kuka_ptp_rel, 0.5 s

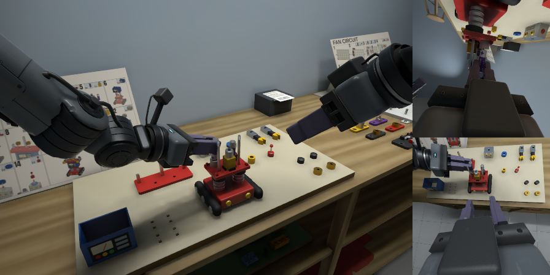R joints -52 23 -54 111 40 -6 -9, 74 -44 253, 65 27 -71, 38 -92 0, 38. L joints 13 40 -94 78 17 26 -155, 233 65 159, 30 -88 -37, 95 31 2, 13. Torso joints 760. Base. Camera -219 195 430, 85 -23 -47, -28 -96 -4

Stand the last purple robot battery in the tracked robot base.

L: PTP_REL {A1 -1.51, A2 -2.78, A3 1.19, A4 -5.97, A5 1.91, A6 6.72, A7 1.07}
L: GRIP(7.0)
